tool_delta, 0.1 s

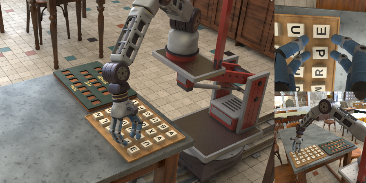R 3 887 1124, 21 94 -27, -78 -1 -63, 42, tips 18 -29 147, 18 29 147, -18 29 147, -18 -29 147. Base. Camera 936, 2 52 85, 100 -4 0

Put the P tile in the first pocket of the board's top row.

R494499512500500499499i500500500 B500500500
